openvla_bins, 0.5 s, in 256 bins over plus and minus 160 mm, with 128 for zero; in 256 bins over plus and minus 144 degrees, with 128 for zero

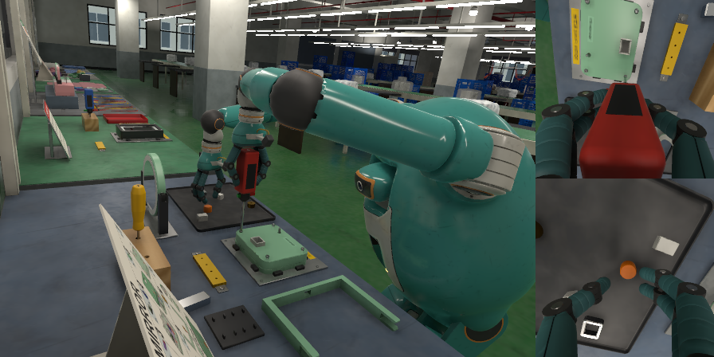R -185 54 1146, -10 94 32, -61 19 -77, 36, tips 0 -27 146, 12 27 147, -12 26 147. L -56 1 917, -11 94 32, -80 11 -59, 36, tips 0 26 145, 12 -27 146, -12 -27 146. Base. Camera 483, 9 -94 -31

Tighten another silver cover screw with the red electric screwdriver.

128 128 128 128 128 128 73 128 128 128 128 128 128 128 128 128 169 113 147 128 131 129 42 128 128 128 128 128 128 128 128 128 128 128 128
